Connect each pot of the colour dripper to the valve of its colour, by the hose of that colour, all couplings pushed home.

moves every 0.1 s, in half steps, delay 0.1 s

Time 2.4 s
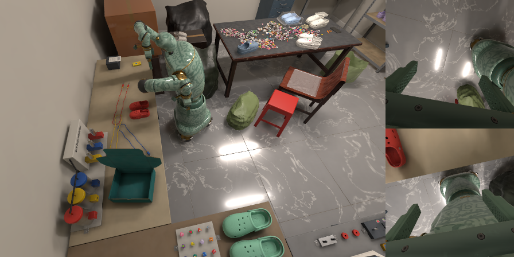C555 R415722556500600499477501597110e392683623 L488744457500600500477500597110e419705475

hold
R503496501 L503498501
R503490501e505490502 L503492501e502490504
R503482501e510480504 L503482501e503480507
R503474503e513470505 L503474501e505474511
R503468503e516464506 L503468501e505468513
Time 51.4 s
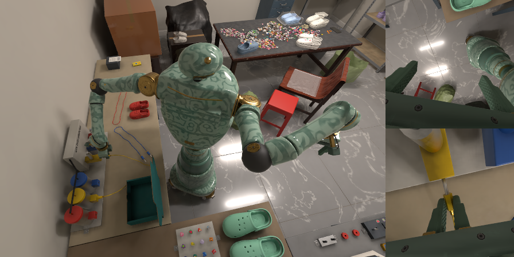C555 R356772378486599497479500598013e369673436 L612664336500600500405500532110e547630310

R497498499
hold
hold
R490500498
R479500496
R474500495499500503500
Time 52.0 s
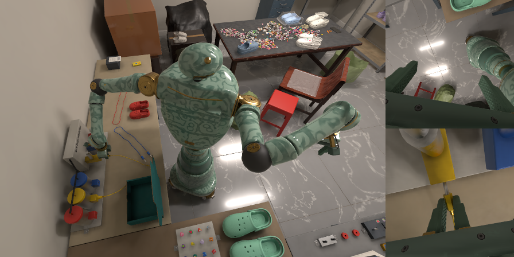C555 R355772378487599497480500598014e370674436 L612664337500600500405500532110e547630310

R469498493498500505500
R469498493
R465498493
R462498492
R465498493
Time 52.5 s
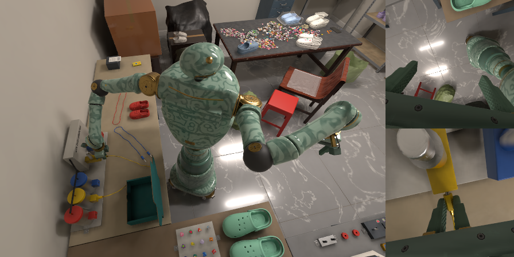C555 R352772377487599497479500598014e370675435 L613664337500600500405500532110e547630310

R466498492
R469498493
hold
hold
hold
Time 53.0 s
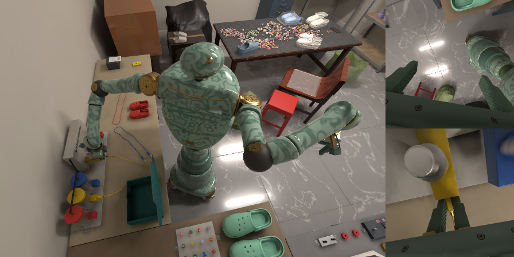C555 R350772377488599497479500598013e370675434 L613665337500600500405500532110e547630310

R481498497499500507500
R491498499
R498500501498500505500
R503500501499500503500
R505498502
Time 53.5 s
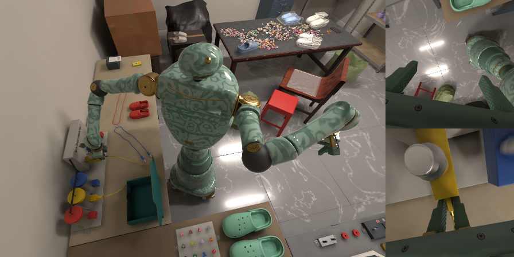C555 R350772377487599497480500598013e369674435 L612664336500600500405500532110e547630310

hold
hold
hold
R503500501500500500511
R500500500500500500522
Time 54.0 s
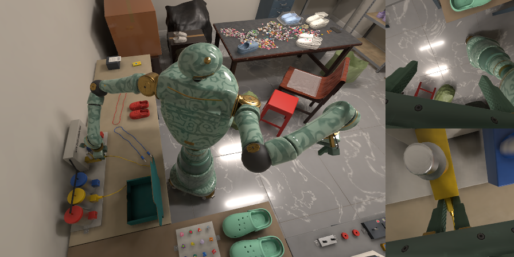C555 R350772377487599497480500598024e370674435 L612664336500600500405500532110e547630310

R498498501
R498496501
R505482502501498502500
R517464504500494500500
R534448508500480500500
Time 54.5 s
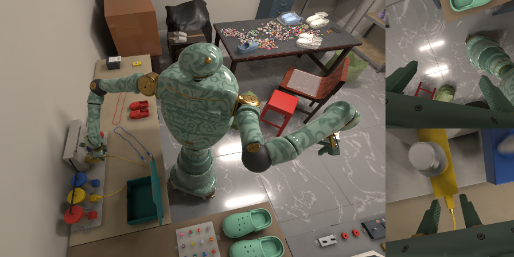C555 R352768377486599497478500597035e369672437 L612664336501600500405500532110e547630310

R547442509500464500500
R556456509499448498500
R561476507499434498500
R564488508499428498500
R564490508501428497500
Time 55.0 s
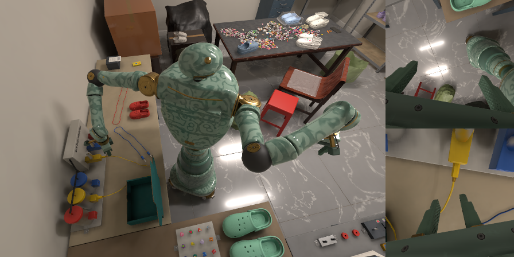C555 R367758379489599490433500574035e369661442 L612664336501600500405500532110e547630310

R565492510501430497500
R565494510499430498500
R563496511499428498500
R563498511500428500500
R565500510499428498500
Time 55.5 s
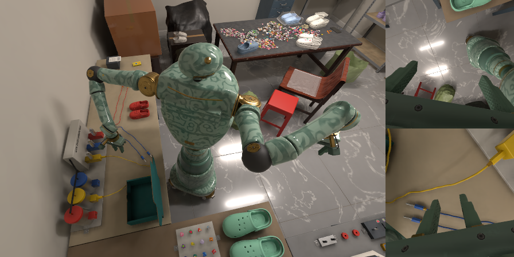C555 R384757382497599486401500516035e369659444 L612664336500600500405500532110e547630310

R567500509499428498500
R567502511499428498500
R566506512500430500500
R562510513500432500500
R557512513501436497500
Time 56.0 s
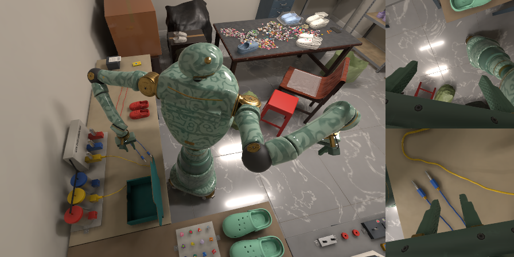C555 R402759384506599487412500452035e369663443 L612664336500600500405500532110e547630310

R543514510499450498500
R526512506500470500500
R512506504500486500500
R505502502
hold
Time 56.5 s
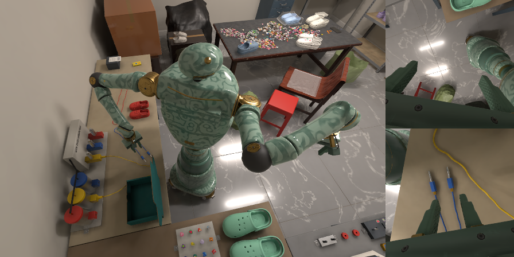C555 R408761386510599490428500431035e369667442 L612664336500600500405500532110e547630310

hold
R501524497
R503550492500502500500
R506574489500504500500e510562476
R508588488501504502500e513568473
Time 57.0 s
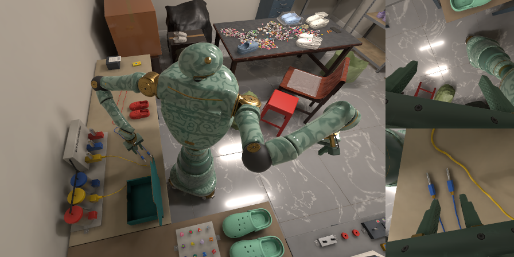C555 R409771384510599490427500432035e371675439 L612664337500600500405500532110e547630310

R507582491501504502500
R506566493
R503542497
R501522502
R501508502
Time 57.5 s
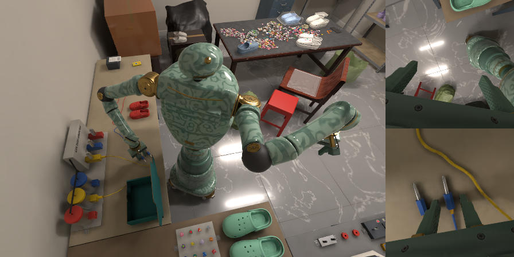C555 R410786383509599490425500433035e374687435 L612664336500600500405500532110e547630310

hold
hold
R500500500499500498465
hold
hold
hold
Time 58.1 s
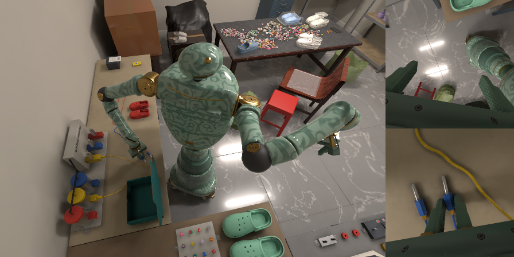C555 R410787383509599489425500434014e374687435 L612664336500600500405500532110e547630310

hold
hold
R501476502
R500448500500502500500
R496414500500506500500
R489394500500512500500
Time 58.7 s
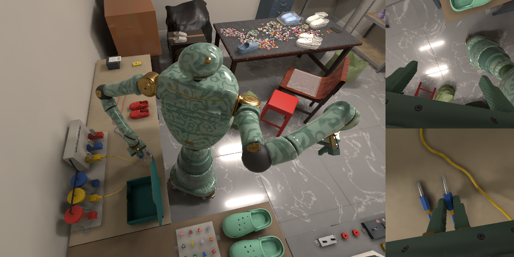C555 R410776383509599489424500435013e371680437 L612664336500600500405500532110e547630310

R476404504500530500500
R460430508502550499500
R448460511502562499500
R440482512501570502500
R438492517501572502500
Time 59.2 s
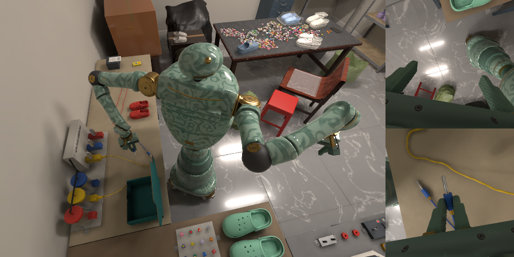C555 R399760385504599487403500475013e369662443 L612664336500600500405500532110e547630310

R437494520500572500500
R439496521500572500500
R442496522501572502500
R443494524501572502500
R441496524501570502500
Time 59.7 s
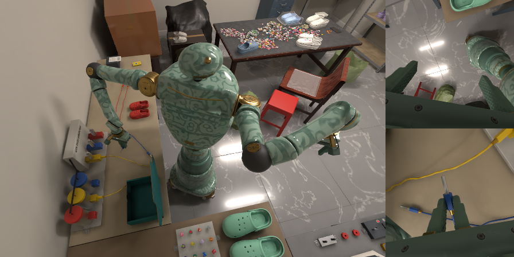C555 R383758391495599487409500542013e370653446 L612664336500600500405500532110e547630310

R441500524501570502500
R442504522501572502500
R442510522501572502500
R444516521501570502500
R449530517501562502500
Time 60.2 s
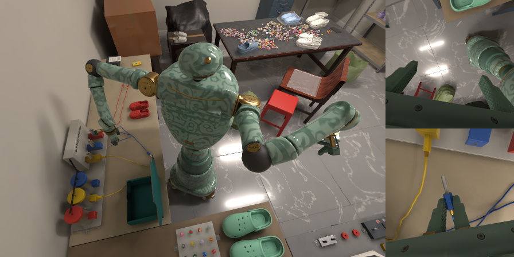C555 R367761397488599494455500589013e370651447 L612664336500600500405500532110e547630310

R453542513501550502500
R466542507500532500500
R479532502498514501500
R491518499
R498506501501502502500
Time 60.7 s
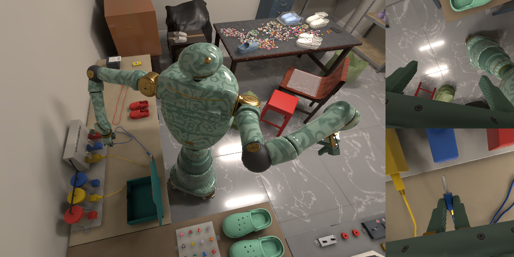C555 R359770399486599497479500598013e370659445 L612664336500600500405500532110e547630310

hold
R502498499
R500498500
R491504504499498498500
R482508508
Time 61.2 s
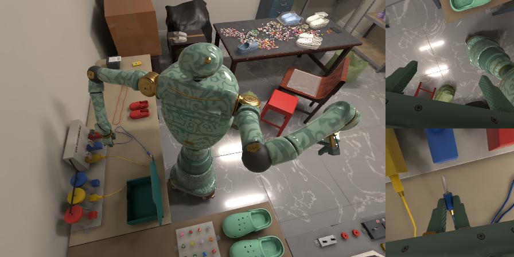C555 R358770399486599497480500598013e369659445 L612664336500600500405500532110e547630310

R477508507
R476506504
R478504500
R484500498
R488498498
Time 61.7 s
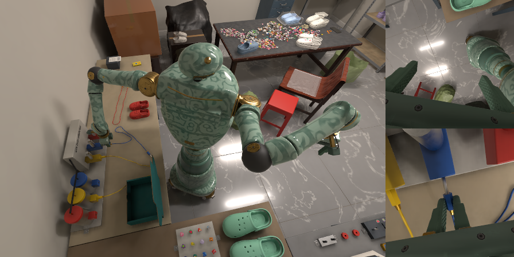C555 R353772400487599497480500598014e369660444 L612664337500600500405500532110e547630310

hold
hold
hold
R490498498
R481498495
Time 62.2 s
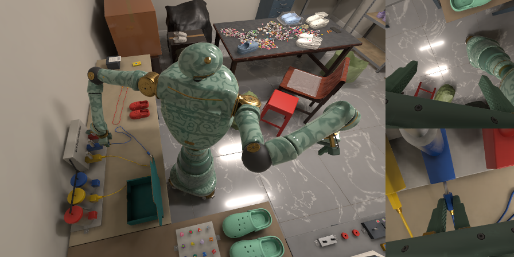C555 R351772400487599497480500598013e369661444 L612664337500600500405500532110e547630310

R474500495499500503500
R467500494
R466500492500500504500
R465498493
R460500493
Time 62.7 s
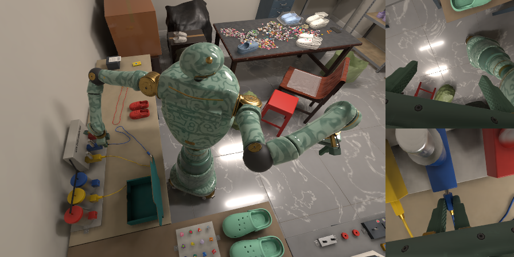C555 R349772399488599498480500598013e369662444 L613665337500600500405500532110e547630310

R458500492
R459500491
R465500493
R467500494
hold
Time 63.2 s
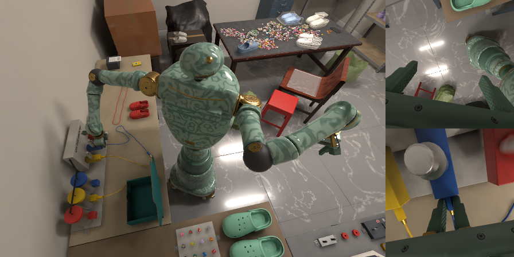C555 R346772399488599498480500598014e369663443 L613665337500600500405500532110e547630310

hold
hold
R481498495
R490498498498500505500
R499498498
R504498500499500503500
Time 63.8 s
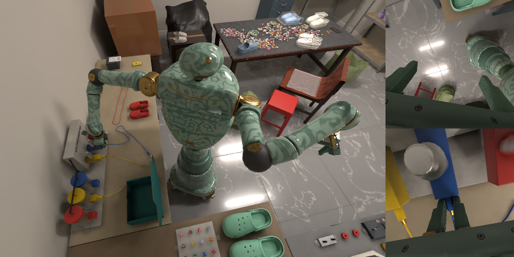C555 R346772399488599497480500598013e369662443 L612664337500600500405500532110e547630310

hold
R504498500
hold
hold
R504498498500500500511
R502498499500500500522
